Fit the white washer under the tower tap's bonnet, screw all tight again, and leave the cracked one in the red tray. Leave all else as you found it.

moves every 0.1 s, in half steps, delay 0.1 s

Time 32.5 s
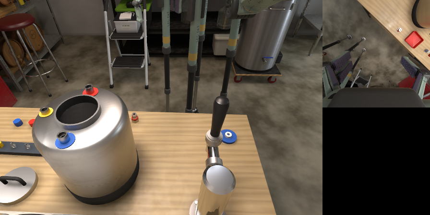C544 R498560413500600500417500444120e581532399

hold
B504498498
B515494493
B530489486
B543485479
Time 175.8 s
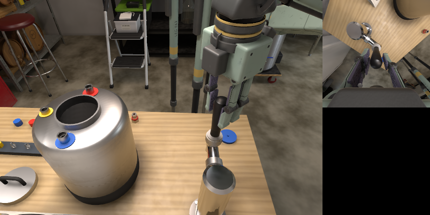C544 R528569318500600500445500583035e603543354

hold
R500492500500498500540
R500478500500494500540
R502458501500490500540
R503442502500486500540
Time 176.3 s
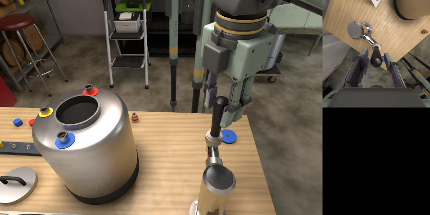C544 R528567318500600500443500582046e602542355

R519440511500482500540
R544454525500478500540e537466525
R565468536500476500540e566472531
R577480544500476500540
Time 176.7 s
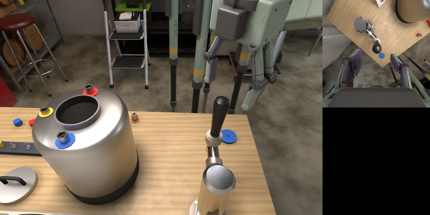C544 R533556321500600500433500574080e604535358

R575488543500478500500
R569492538503480500500
R558494533503484500500
R545496526503488500500
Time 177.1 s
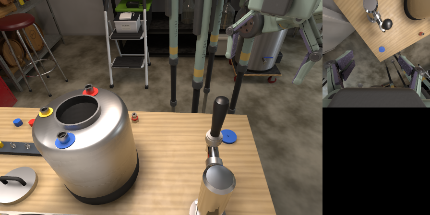C544 R548552330500600499422500562115e620533365

R533498519501490498500e532494521
R522498511500492500500e520492517
R511498506
hold
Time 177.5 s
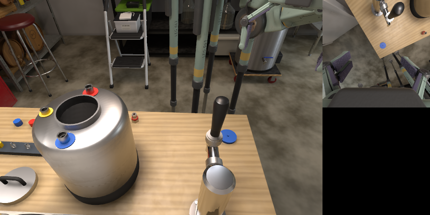C544 R556551334500600499417500556120e628532370

hold
hold
hold
hold
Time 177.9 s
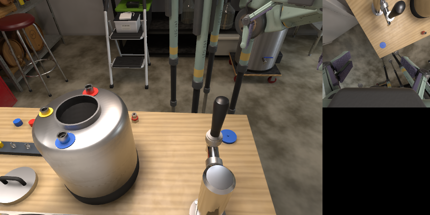C544 R556551335500600500417500555120e628532370

hold
hold
hold
hold
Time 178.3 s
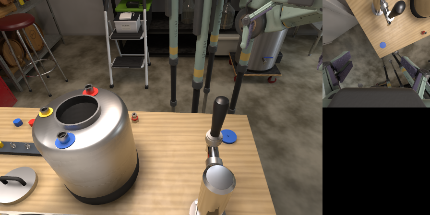C544 R556551335500600500417500555120e628532370

done
